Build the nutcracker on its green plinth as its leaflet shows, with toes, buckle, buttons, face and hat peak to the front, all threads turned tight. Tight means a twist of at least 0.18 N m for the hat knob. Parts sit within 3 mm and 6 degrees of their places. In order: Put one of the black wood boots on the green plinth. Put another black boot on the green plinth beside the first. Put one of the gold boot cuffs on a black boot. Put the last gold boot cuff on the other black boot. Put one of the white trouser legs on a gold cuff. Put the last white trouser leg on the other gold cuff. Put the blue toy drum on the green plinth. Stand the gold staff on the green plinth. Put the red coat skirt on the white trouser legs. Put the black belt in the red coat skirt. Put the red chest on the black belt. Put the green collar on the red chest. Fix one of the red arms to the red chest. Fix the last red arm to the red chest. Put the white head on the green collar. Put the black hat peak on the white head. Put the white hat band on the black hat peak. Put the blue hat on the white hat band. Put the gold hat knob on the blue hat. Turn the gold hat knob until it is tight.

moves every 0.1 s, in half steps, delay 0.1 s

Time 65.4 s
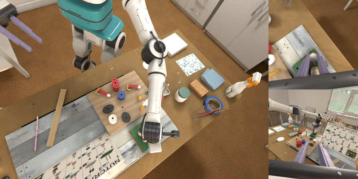C564 R417622348580540456451500413040e326564436 L545692273526597502511499401026e531615345

L500512500
L500514500
L500514500
hold
L500504500
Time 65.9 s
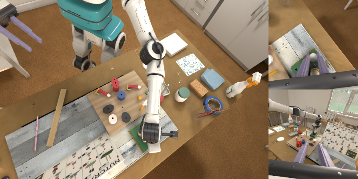C564 R417622348580540456451500413040e326564436 L545696273526597502511499401026e529616345

hold
hold
L500502500
hold
hold
hold
L500500500
hold
hold
hold
L500500500500500500511
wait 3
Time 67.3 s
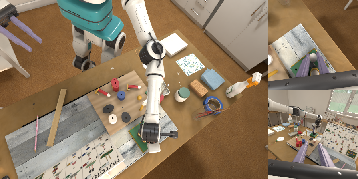C564 R417622348580540456451500413040e326564436 L545696273526597502511499401028e529616345

hold
hold
L504496501
L520482503
L535462507500504498500
L546436519501514494500
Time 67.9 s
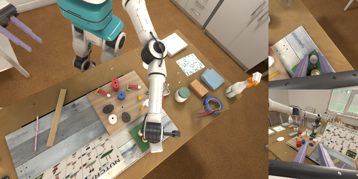C564 R417622348580540456451500413040e326564436 L548693273526597502511499401037e531615346

L546418533501522490500
L521422548499526490500
L493434560499528490500
L476442567502530488495
L457450575500532486500
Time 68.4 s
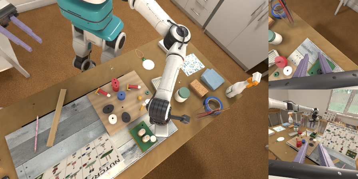C564 R417622348580540456451500413040e326564436 L553673285535594494488498401037e552607358

L442458581498536484500
L427466586498540484500
L416478589496542483500
L415496587496540485500
L420512575496534487500
